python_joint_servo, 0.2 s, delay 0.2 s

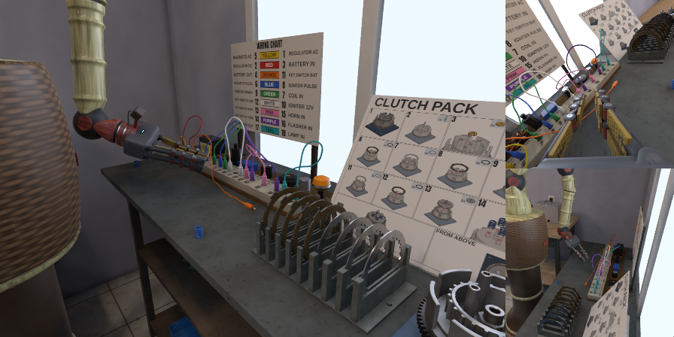R joints -31 30 79 81 -114 72 33, 476 -14 107, 73 -58 -36, -69 -63 -36, 20. Torso joints 409. Camera 104 -704 330, 59 74 -31, 78 -63 -3
arm.servo_j([-0.539, 0.516, 1.385, 1.407, -1.983, 1.265, 0.568])
arm.gripper.move(0.020)
torso.move(0.409)

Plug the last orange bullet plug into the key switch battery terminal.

arm.servo_j([-0.440, 0.419, 1.290, 1.374, -1.524, 1.004, 0.786])
